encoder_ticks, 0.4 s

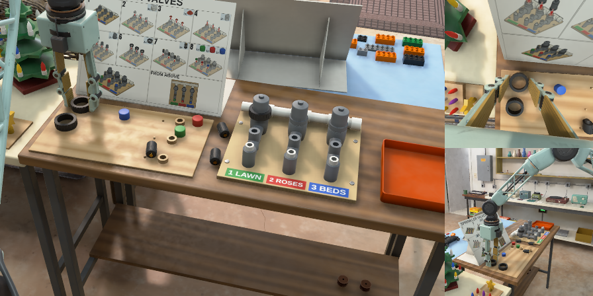R joints 6 61 75 0 44 22, 974 -101 836, 0 0 -100, -48 -88 0, 58. Torso joints 177. Base. Camera -273 -190 1662, 75 -18 -63, -21 -98 3
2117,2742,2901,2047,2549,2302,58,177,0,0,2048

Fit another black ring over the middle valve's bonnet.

2117,2737,2902,2047,2552,2302,48,177,0,0,2048
